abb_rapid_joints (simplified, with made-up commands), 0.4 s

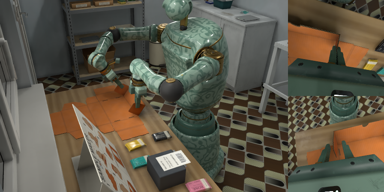R joints 105 30 -99 90 -100 120 -162, 446 -137 84, -58 3 -82, 0 100 3, 37. L joints 104 31 -94 123 -131 104 -120, 431 89 72, 8 0 -100, -1 100 0, 2. Torso joints 194. Base. Camera 855 1194 827, -33 -79 -51, -92 39 -1
T_ROB_R: MoveAbsJ [104.6,30.3,-99.3,90.1,-100.3,119.9,-161.9], v10, fine, tool0;
T_ROB_R: g_MoveTo 37.4;
T_ROB_L: MoveAbsJ [103.7,30.9,-94.5,123.0,-131.3,104.4,-120.0], v10, fine, tool0;
T_ROB_L: g_MoveTo 1.8;
Set_torso [193.9];
Set_base [0.0,0.0,0.0];

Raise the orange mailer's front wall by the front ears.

T_ROB_R: MoveAbsJ [108.8,34.5,-95.7,99.9,-105.9,113.7,-153.0], v100, fine, tool0;
T_ROB_R: g_MoveTo 43.4;
T_ROB_L: MoveAbsJ [102.2,28.3,-94.1,104.8,-115.9,106.6,-137.4], v200, fine, tool0;
T_ROB_L: g_MoveTo 0.0;
Set_base [0.0,-0.2,0.0];
